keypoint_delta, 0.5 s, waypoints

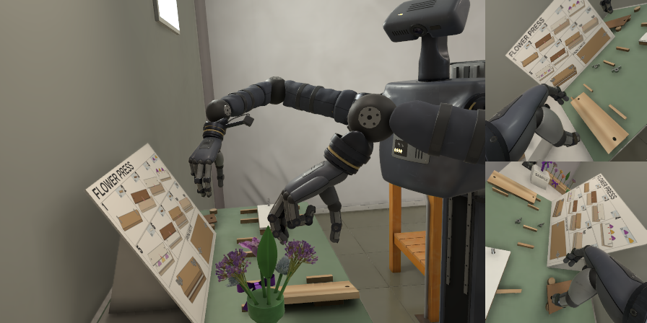R -105 295 1046, 1 100 1, -41 1 -91, 68, tips 15 5 125, 23 88 125, 6 88 125, -10 40 66, -21 39 60. L 90 274 629, 0 100 0, 98 0 -22, 69, tips 15 -5 124, 24 -89 125, 6 -89 126, -10 -40 66, -22 -39 59. Base. Camera 423, -2 21 98, 100 8 0

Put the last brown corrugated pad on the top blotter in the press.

R426536531474499503547501507t500504500i500496500m500496500r499500500l500500499 L500500500t500500500i500500500m500500500r500500500l500500500 B500500500
